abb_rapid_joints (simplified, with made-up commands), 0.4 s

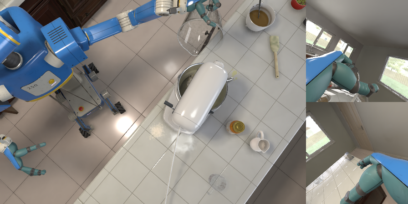R joints -12 128 42 141 66 -42 168, 475 -110 328, 49 77 -40, 77 -60 -21, 96, tips 15 -12 123, 21 106 124, 4 106 125. L joints 5 75 55 89 26 -53 84, 439 786 489, 95 28 -15, 20 -89 -41, 22, tips 37 -1 122, 17 -36 62, 5 -39 62. Torso joints 605. Base. Camera 664 318 1229, -13 9 -99, 57 82 0
T_ROB_R: MoveAbsJ [-12.3,127.6,41.6,141.5,65.8,-42.4,168.1], v10, fine, tool0;
T_ROB_R: g_MoveTo 96.0;
T_ROB_R: Set_thumb [15.0,-12.0,123.1];
T_ROB_R: Set_index [21.2,105.6,124.2];
T_ROB_R: Set_middle [4.0,106.3,125.3];
T_ROB_L: MoveAbsJ [4.8,74.7,54.6,89.0,25.9,-53.0,83.9], v10, fine, tool0;
T_ROB_L: g_MoveTo 21.7;
T_ROB_L: Set_thumb [37.2,-0.8,122.4];
T_ROB_L: Set_index [17.2,-35.6,62.5];
T_ROB_L: Set_middle [4.6,-39.4,62.1];
Set_torso [604.9];
Set_base [0.0,0.0,0.0];

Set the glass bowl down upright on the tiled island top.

T_ROB_R: MoveAbsJ [-12.3,127.2,41.4,141.6,65.7,-42.5,167.8], v10, fine, tool0;
T_ROB_L: MoveAbsJ [7.1,73.3,61.3,91.7,37.2,-61.6,87.7], v100, fine, tool0;
T_ROB_L: g_MoveTo 26.2;
T_ROB_L: Set_thumb [25.7,1.0,123.7];
T_ROB_L: Set_index [20.4,-41.0,62.1];
T_ROB_L: Set_middle [5.6,-40.5,65.1];
Set_base [0.0,0.1,0.0];
